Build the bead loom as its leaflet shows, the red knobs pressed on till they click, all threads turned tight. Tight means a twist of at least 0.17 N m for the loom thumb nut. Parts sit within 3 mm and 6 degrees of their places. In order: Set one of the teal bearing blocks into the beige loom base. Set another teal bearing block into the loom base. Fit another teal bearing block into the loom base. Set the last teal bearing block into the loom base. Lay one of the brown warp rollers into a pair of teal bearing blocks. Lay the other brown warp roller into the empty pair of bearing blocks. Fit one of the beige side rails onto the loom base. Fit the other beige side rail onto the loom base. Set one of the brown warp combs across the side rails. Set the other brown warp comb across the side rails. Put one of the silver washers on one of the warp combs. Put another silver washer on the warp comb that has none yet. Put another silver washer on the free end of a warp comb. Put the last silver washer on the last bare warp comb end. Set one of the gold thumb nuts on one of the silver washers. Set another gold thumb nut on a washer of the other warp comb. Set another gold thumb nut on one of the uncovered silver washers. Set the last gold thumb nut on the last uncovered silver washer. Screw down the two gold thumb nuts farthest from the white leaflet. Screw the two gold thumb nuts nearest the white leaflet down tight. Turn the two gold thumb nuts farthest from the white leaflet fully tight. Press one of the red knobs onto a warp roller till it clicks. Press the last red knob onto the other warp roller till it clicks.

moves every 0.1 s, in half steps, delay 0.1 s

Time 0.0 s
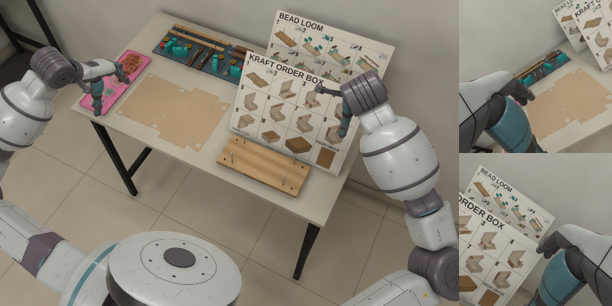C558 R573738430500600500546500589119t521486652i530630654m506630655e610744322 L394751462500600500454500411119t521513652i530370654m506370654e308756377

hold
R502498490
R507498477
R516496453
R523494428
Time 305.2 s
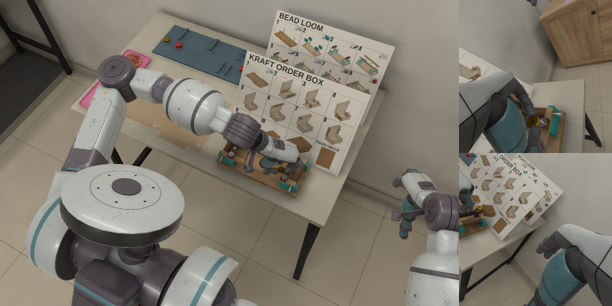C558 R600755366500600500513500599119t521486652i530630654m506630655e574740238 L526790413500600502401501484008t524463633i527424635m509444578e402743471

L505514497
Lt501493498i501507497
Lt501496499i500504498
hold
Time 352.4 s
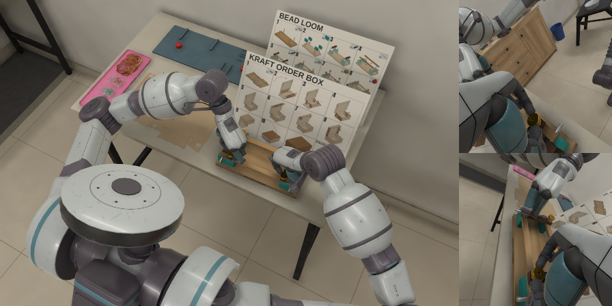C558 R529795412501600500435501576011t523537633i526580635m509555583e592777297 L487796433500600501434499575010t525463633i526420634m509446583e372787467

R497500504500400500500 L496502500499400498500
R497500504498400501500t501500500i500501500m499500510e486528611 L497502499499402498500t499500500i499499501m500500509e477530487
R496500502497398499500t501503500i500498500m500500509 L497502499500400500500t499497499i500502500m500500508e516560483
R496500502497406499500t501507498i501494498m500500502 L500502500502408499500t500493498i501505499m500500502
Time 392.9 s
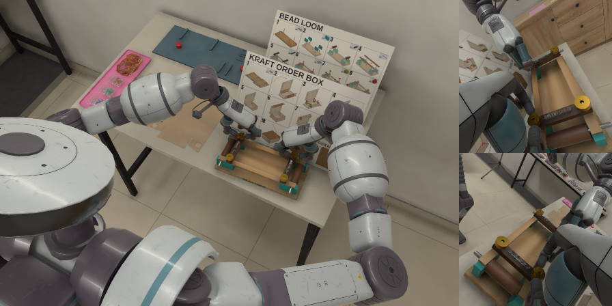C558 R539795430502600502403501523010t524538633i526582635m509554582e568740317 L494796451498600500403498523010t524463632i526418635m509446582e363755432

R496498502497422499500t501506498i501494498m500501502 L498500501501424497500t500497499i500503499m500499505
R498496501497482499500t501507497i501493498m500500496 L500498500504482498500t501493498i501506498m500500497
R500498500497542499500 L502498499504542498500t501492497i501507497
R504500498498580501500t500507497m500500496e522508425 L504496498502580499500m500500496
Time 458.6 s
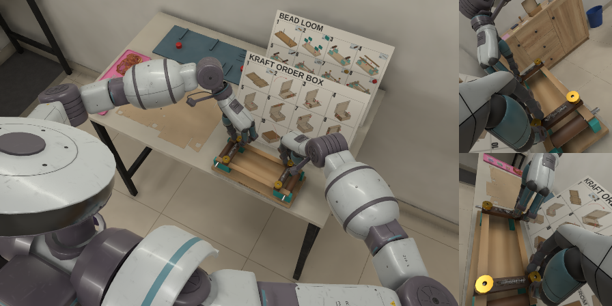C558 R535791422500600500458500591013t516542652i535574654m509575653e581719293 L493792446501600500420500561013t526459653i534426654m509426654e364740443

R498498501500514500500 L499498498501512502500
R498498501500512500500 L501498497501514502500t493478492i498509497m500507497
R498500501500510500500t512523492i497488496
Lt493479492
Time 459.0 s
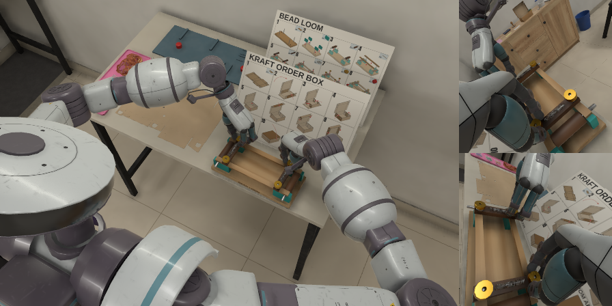C558 R535791422501600500466500594013t518541653i535575654m509574653e581720292 L493792446500600501426500567013t525459653i534426654m509425654e366739443

L501498497500502500500
hold
Rt512524492 Lt493478492
Rt511522493i497489496m500493497 L502498499t494480493i499508497m500507497
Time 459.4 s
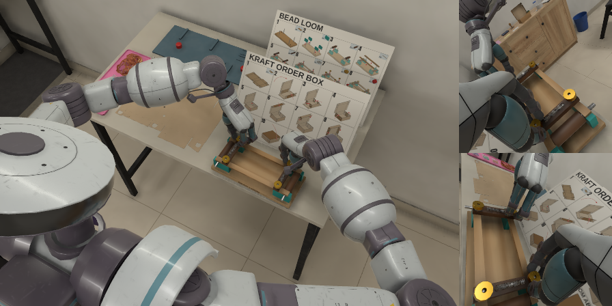C558 R535791422501600500467500594013t519541653i535575654m508574653e581720292 L493792446501600500427500568013t525459653i534426654m509425654e367739443

R498498501500498500500t505510498i498495499m500497499 L502498499500498500500t497491497i499503499m500503499
R498498501500496500500t499500500i500499500m500501500 L501498497500496500500t501500500i500499500m500501500
R500500500500494500500t499500500i500501500 L501498497500494500500t500501500m500499500
R500500500500494500500t500500499 L499500498500494500500i500499500
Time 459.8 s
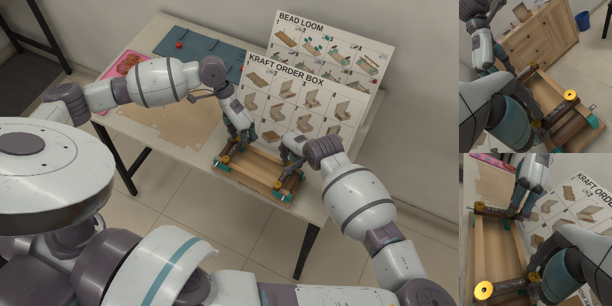C558 R535791422500600500465500594016t518539653i535575655m509575653e581720292 L493792446501600500425500567016t525461654i534425654m508425654e367739443

R500500500500492500500i500501500m500501500 L500500500500492500500t499500500i500499500m500499500e493494504
R500500500500492500500t501499500i500502500m500502500 L500500500500492500500t499500500i500498500m500498500e493494504
R500500500500474500500t501495500i500505500m500506500 L500500500501474502500t499504499i500495500m500494500
R500500500499452498500t502495500i499505500m500507501 L497502499499452503500t497504499i500495500
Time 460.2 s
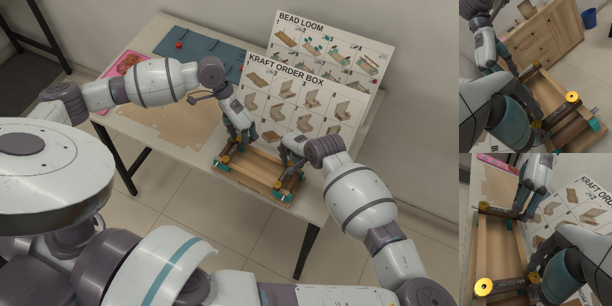C558 R535791422500600501460500591020t519538653i535578655m509577653e581720293 L493791446501600500422500562020t525463654i534423654m508422654e365739444

R503500501499434498500t502497500i499503500m500505501 L498500501500434500500m500497500
R501498502500426500500m500501501e496502548 L498500501499426498500t498501500i500498500
R501498502501422502500 L499502498500422500500e462546466
R501498502500418500500 L499500498500418500500e475562457
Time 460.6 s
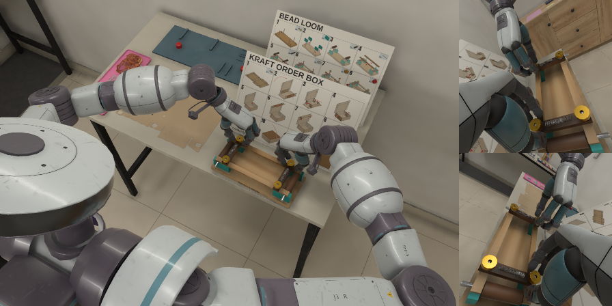C558 R535791422501600501427500569028t521534653i534582655m509583654e581720299 L493792446499600500404499527027t522466653i534419654m508418654e357740442

R501502502498428501500 L500504496502428499500m501500500
R499498503498458501500 L501498502504460498500
L501498502502486499500
hold
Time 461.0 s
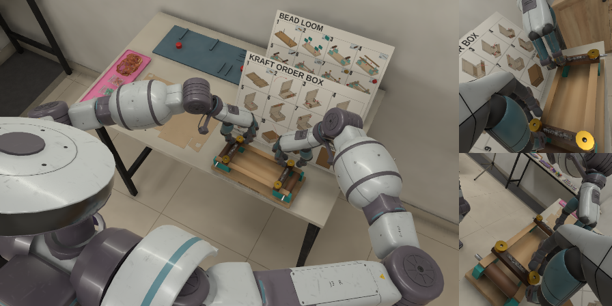C558 R535791423500600502404500529028t521534653i534582655m509582655e579722310 L493791446500600500402500481028t522466653i534419654m509418654e354750435

hold
L502500504i500499500
R499500498 L502502508500502500500
L502502508
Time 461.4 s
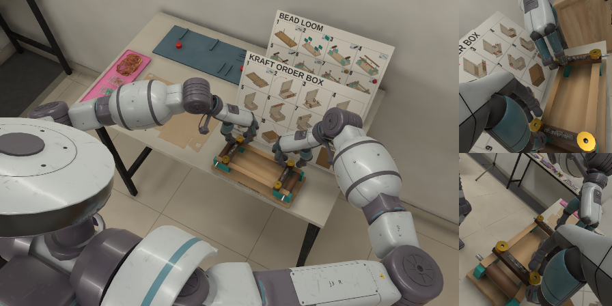C558 R535791422500600501404500529028t521534653i534582655m509582655e579722310 L493791446500600500402500480028t522466653i534418654m509418654e354750435

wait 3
L500498500
hold
L500498500
L500498500
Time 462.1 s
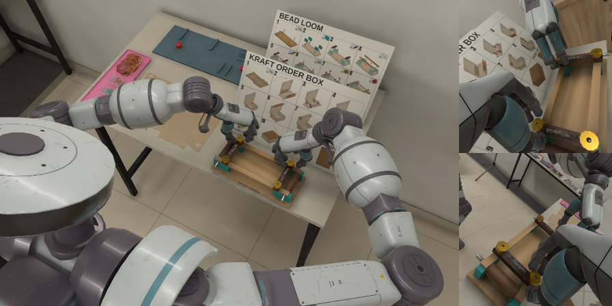C558 R535791422500600501404500529028t521534653i534582655m509582655e579722310 L493792447500600500402500481028t522466653i534418654m509418654e354750435

hold
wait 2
Rt501503500i500496500m500496500 Lt499497500i500502500m500503500
Rt501505500i500495500m500495500 Lt499496500i500506500m500505500
Ri500495500m501495500 Lt500496500i500504500
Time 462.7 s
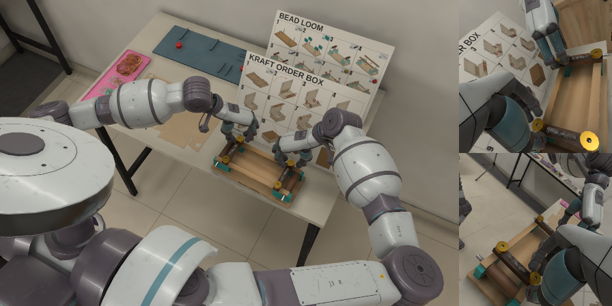C558 R535791422500600501404500529026t521534653i534581655m509581655e579722310 L493791447500600500402500481027t522466653i534418654m509419654e354749435

Rt500504500i500495500m501495500 Lt500496500i500504500m500505500
Rt500504500m500499500 Lt500501500i500504500m500504500
Rt501508498i499496499m499496498 Lt500500499i499500500m499500500
Rt502518495i498492497m499491496 Lt501490497i499504498m499503498
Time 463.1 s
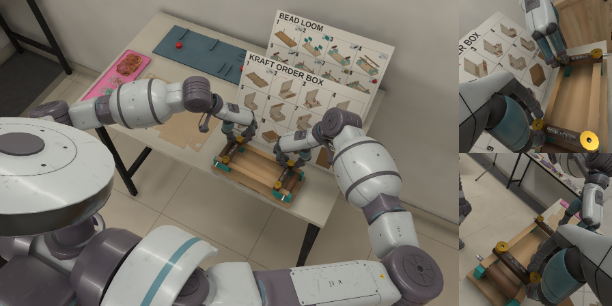C558 R535791422500600501404500529018t522538653i534575655m509577655e579722310 L493791447500600500402500481019t521463653i534423655m509425654e354749435

Rt502518494i498491497m499491496 Lt502480495i498508497m499507497
Rt501516495i499492497 Lt501485496i499507498m500505498
Rt501517494i499491497m500490496 Lt502485496i499508498m500503499
R500500500500510500500 L503498501500508500500t502483495i499509497m500504498
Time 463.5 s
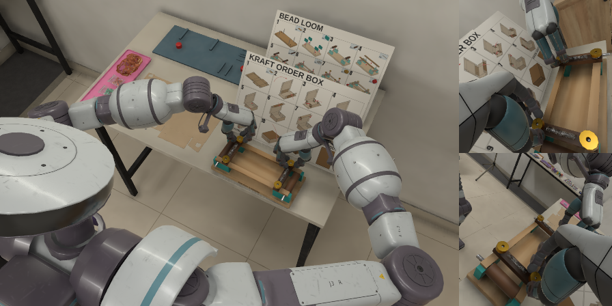C558 R535791422500600501404500529015t522540653i534574654m508576654e579722310 L493791447500600500402500481014t521460652i534423654m509428653e354750435

R500500500500526500500 L501498502500524500500t502480494i498511497m500505498
R499500498500538500500 L501498502500538500500t503478492i498512496m500506497
R499500498500546500500 L501498502500546500500t502477492m500507497
R500500500500550500500t503519494 L502498499500550500500t501481493i498512496m500506497
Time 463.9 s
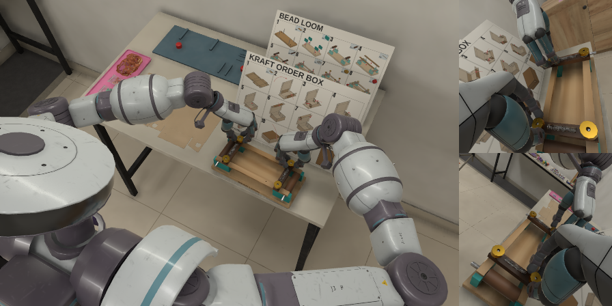C558 R535791422501600501410500543014t520540652i534573654m509576654e579721306 L493791447500600500400500495013t522459652i534423654m509428653e355747437

R500500500500550500500t505522493i498491497m499489495e511484460 L502498499499552498500t500480493i497514495
R500500500502550499500t507525492i498490497m499487495 L501498497499550498500t498478492
R499498498503550501500t508523493i498491497 L501498497500550500500i498516495
R497498499503542501500t509524492i497489496 L500498496500542500500t501478492i498518494m500504499
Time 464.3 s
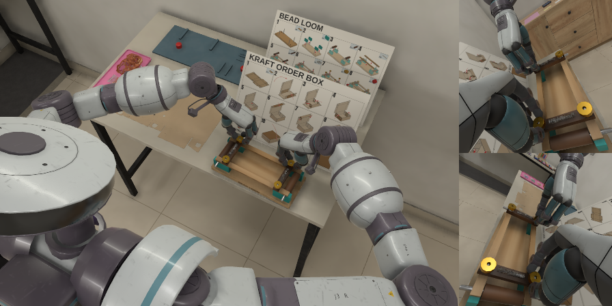C558 R535791422501600500433501574013t517541652i535573654m509574654e581719298 L493791448501600501406500534011t522458652i533421655m509432651e358744440

R499500498500528500500t510525492m499488495 L500500496498530501500
R498498501500518500500t511524492m499488495 L499502498498518501500
R501500502500516500500 L499504498499514503500t505483494i497518494e512492505
R501500502502516499500 L497510499499514503500t504487496i498508498m500502499
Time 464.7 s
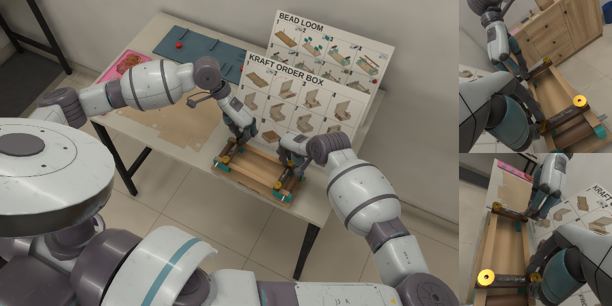C558 R534791422501600500448500586013t520540653i534572654m509576655e582718295 L494790447501600500414501552000t519450649i533428653m509435651e363742441

R501500502500516500500t508523493i497491497 L497512499501514502500i498508498
R503500501500514500500 L496512500501514502500
R503500501500514500500 L496512500501514502500t503490497i499506499m500500501
R503500501500514500500t508522493i498491497m500488495 L496512502501512502500t503494498i500504499m500498501
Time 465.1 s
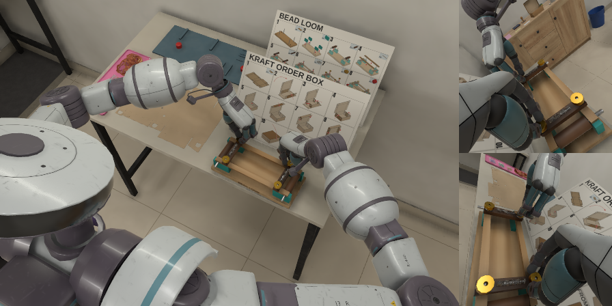C558 R534791422501600501457500590014t520540653i534573654m509576655e582718293 L494790447501600500420501560000t520449650i532428653m509435650e365741442

R503500501500514500500t508521493i498491497 L496512500501512502500t502498499i500503499m500497501
R501500502499514498500t508520494i498492497m499489495 L496512500502512504500t501501500i500501500m500496502
R500500500499514498500t508519494 L496512500502512504500t501503501m500496502
R500500500500510500500 L496512500501510502500t501501501m500498501
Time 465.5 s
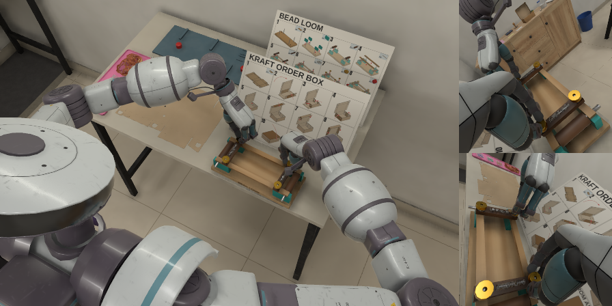C558 R535791422501600500465500594014t520540653i534574655m509575654e582719292 L494790447501600500425501567000t522450650i532428653m509432652e367741443

R500500500500506500500t508519494i498490497 L494512501501506502500t501497500i500503500m500501500
R501500502500498500500t504510497i499495498m500495498 L494514501502498504500t501499500i501501500m500501500
R499500503500488500500t500499500i500499500m501500500e503490505 L494514501500488504500t500506501i501497500m500495501
R499500503500482500500i500501500m500501500 L494514501499480503500t500513502i501491501m500489502
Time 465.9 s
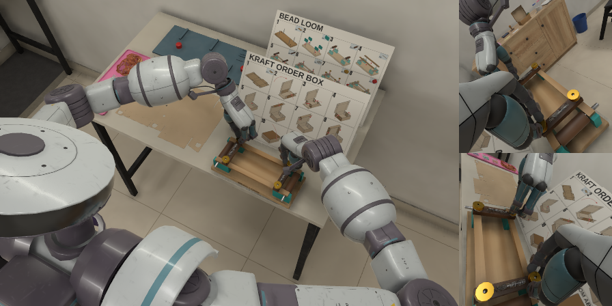C558 R535791422501600501466500594015t520540653i534574655m508575654e581719292 L494790447501600500427501568000t522450651i533429653m509431653e369740443

R501500502500480500500 L494514501501476502500t500516502i501489501m500488501
R500500500500478500500t501500500i499501500m500501500 L496512500501476502500t500518504i501489502
R500498500500478500500t500499500i499501500m500501500 L495512503501476502500t500519504
R499500503500478500500t500495500i500505500m500505500 L498506501500476500500i500499500
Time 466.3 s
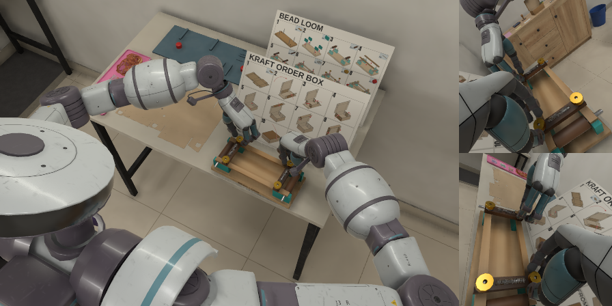C558 R535791422501600501453500588018t520538653i534576655m508577655e582718293 L493791447500600500417500556026t521465653i534418655m509418654e365741442

R501500502500478500500t501494500i500507500m500506500 L498500501500476500500t500500499i500501500
R500500500500468500500t502496500i500505500m501504500 L499500498500468500500t500496500e474500498
R502500499500448500500t501500500i500501500m501501500 L499502498500448500500t500496500
R500500500500430500500 L499502498500432500500
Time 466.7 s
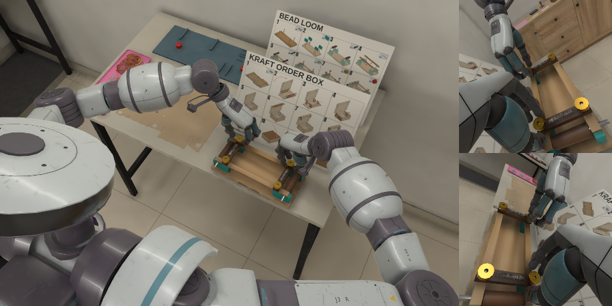C558 R535790422501600501436500577030t521533653i534583655m509582655e582718296 L493791447500600500407499537029t521467653i534418655m509418654e361742441

R501500502497420499500e489510565 L499502498500422500500
R499500503497422499500 L500500500500422500500
R500500504498450501500 L500500500501448497500
R500504500498480501500
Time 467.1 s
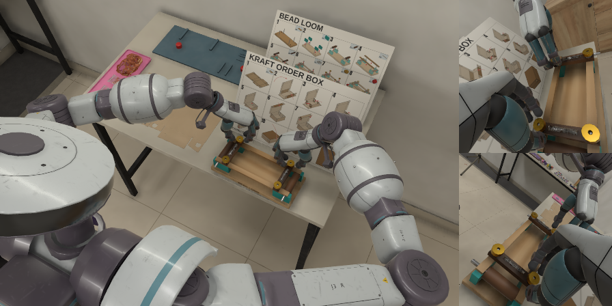C558 R535790422501600502406500534028t521534653i534582655m509582655e580720307 L493791447500600499401499486027t521466654i534418655m509418654e354745438

hold
L499500498501500502500
hold
L500502500
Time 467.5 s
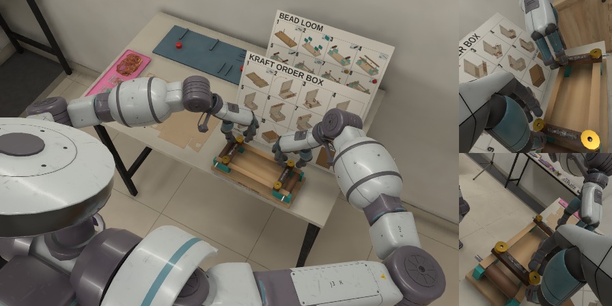C558 R535790422500600501405500530028t521534653i534582655m509582655e579721309 L493791447500600500402500482027t521466654i534418655m509418654e354747437

hold
hold
L500502500
L500504500
hold
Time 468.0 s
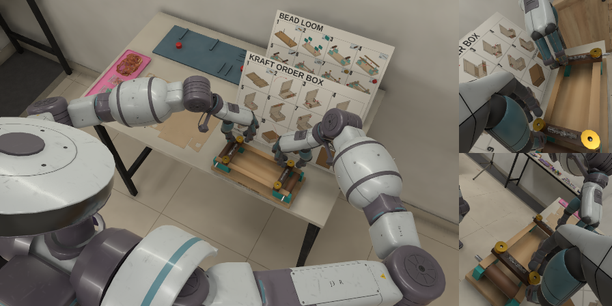C558 R535790422500600501405500530028t521534653i534582655m509582655e579721309 L493791447500600500402500482027t521466654i534418655m509418654e354747437

hold
hold
Rt500501500i500497500m500498500 Lt500498500i500502500m500501501
Rt500505500i500494500m500495500 Lt500494500i500506500m500504501
Ri500494500m500495500 Lm500505500
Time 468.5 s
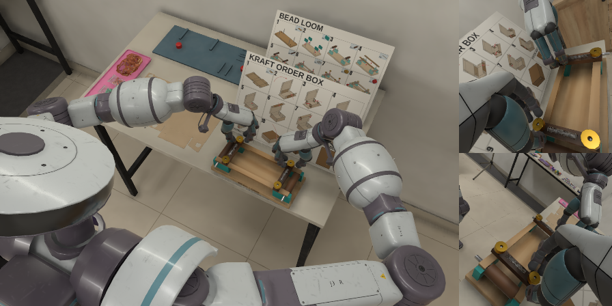C558 R535791422500600501405500530027t521534653i534581655m509582655e579721309 L493792447500600500402500482027t521465654i534419655m509418654e354747437

Rt500504500i500494500m500495500 Lt500494500i500506500m500506500
Rt500499500i499498499m500498500 Lt500495499i499503499m500502499
Rt501507498i499495498m500497498 Lt501485495i498508497m500505497
Rt502516495i498491497m499494497 Lt503476491i498512495m500509495
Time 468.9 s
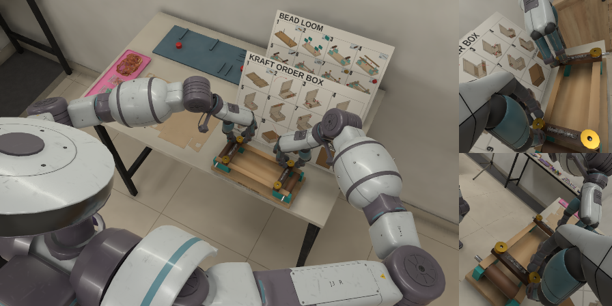C558 R535790422500600501405500530019t521537653i534576655m509576655e579721309 L493791447500600500402500482018t521462654i534423655m509424655e354747437

Rt502523493i498488496m499491496 Lt503474491i498514496m500509496
R500500500500502500500 L502498499500502500500i498515495
R500500500500514500500i498488496m500491496 L503498496500514500500t504475491i497516495m499506498
R499500498500530500500t502524492i498487496m500490496 L501498493500530500500
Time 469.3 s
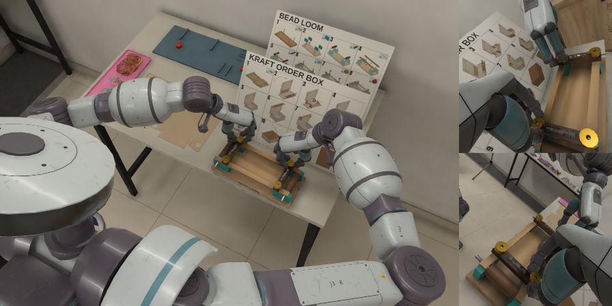C558 R535791422500600501405500532015t521540653i534575654m509575654e579721309 L493792447499600500401499483013t520459653i535423655m509428652e354747437

R498500496500542500500 L502498495499542498500
R499500498500548500500t503519494i498491497m499492497e510486459 L502498495499548498500
R499500498500550500500t505517495i498492497m499492497 L501498497500550500500
R497500499503548501500 L503498496500550500500
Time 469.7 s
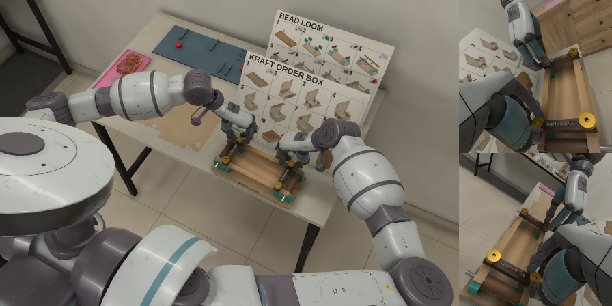C558 R535791422501600500419501558014t518540652i534573654m509575654e581719303 L493792447500600501401500512012t523458653i534422655m508430652e354744439

R497500499503536501500t507517495m500493497 L503498496500540500500
R497498499503524501500t509520494i498491497m500492497 L501498497498526501500t502477492i497518494m501501500
R500500500500518500500t510522493i497490497m499491496 L501498497498518501500
R500500500500516500500t511525492i497489496m499490496 L501498497500516500500t500478492i498517494m500499500
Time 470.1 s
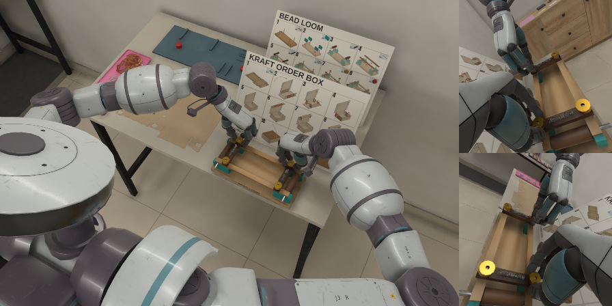C558 R535791422501600501434500576013t516540652i535573654m509575654e582718297 L493792447500600500407500536011t523458653i534421655m508433651e358742441

R500500500500516500500i497488496 L500498496500518500500t500480493i498515495m500498500
R500500500500498500500t512525492 L500500500500498500500
Rt513525491m500490495 Li497517495
R498500501500494500500 Li497517494
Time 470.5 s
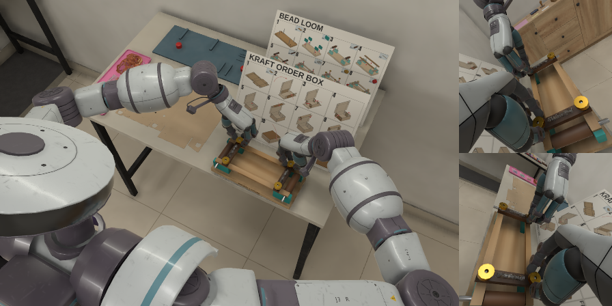C558 R535791422500600501437500578013t516541652i534573654m508574654e582718296 L493792447500600500408500539011t522458653i534420655m508431651e360741441

L500500500500500500500t500481494
hold
Rt513524492m499491496 Lt500478492i497519494m500501500
Rt512520494i497489496m499492497 L499500498500500500500t501481493i498516495
R501500502500488500500t505508498i499496499m500497499 L500500496500488500500t500492498i499507498
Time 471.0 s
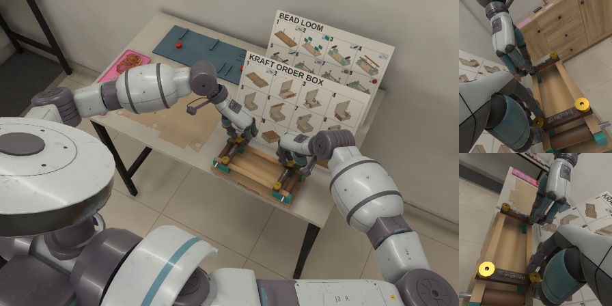C558 R535791422500600501436500577013t517541652i535573655m508574653e582718296 L493792447500600500407500538011t522458653i534421655m508431651e359741441

R502500504499474498500t499500500i500501500m501500500 L500498491501472502500t500501500i499500500m500499500
R502500504499476498500m501501500 L499498489501462502500i499499500
Rt500500499m500501500 L498500492500460500500t501500500i500499500m500498500
R501500502500488500500i499500500m500502500 L498500496500448500500t501500500i500498500m500498500
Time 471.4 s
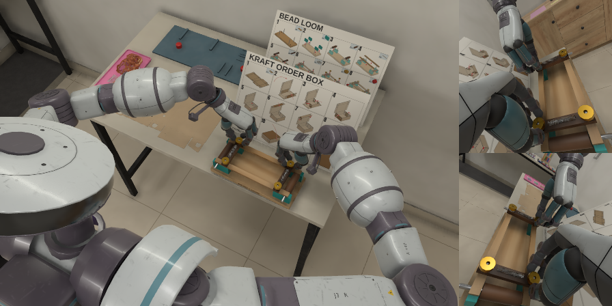C558 R535791422501600500427500568016t516539653i535575655m509575654e581718299 L492792446499600501402499519015t521461653i534420655m508431651e356742440

R500500500500476500500t500499500i500502500m500503500 L498502496500434500500t501501500i500497500m500497500
R501500502500478500500t501496500i500506499m500505500 L501500497500448500500t501504500i500496500m501493501
R501500502500488500500t504495500i499507499 L502500499502474499500t501505499i500499499m501490502
Rt504496501i499504500m500503501 L501498502502494499500t500504500m501489503
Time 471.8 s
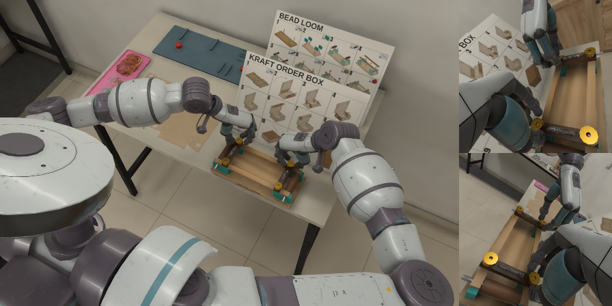C558 R535791422501600501419500559023t517536652i535579654m509579654e581720302 L492791445499600500401499483023t522464653i534416655m508425652e353747437

Rt503499501 Lt500501500i500502500m500495502
Li500501500m500499501
Rt501501500m500501500 Lt500500501
R501500497 L498502496t500501500
R500500496500502500500 L498502492
